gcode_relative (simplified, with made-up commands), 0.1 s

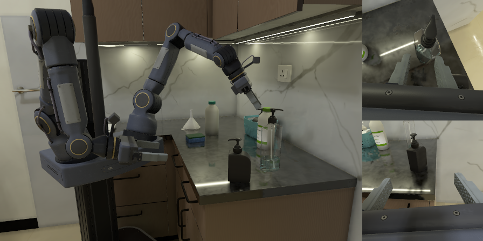R 426 -43 158, 46 86 -21, 88 -47 0, 101. L 531 365 255, 50 26 -82, 45 -89 -1, 39. Base. Camera 965 -485 411, -69 69 -22, 71 70 -3

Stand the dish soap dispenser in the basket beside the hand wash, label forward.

T2 G91 G1 X2.6 Y-10.6 Z-4.9 A-2.2 B4.2 C0.1 S59.7
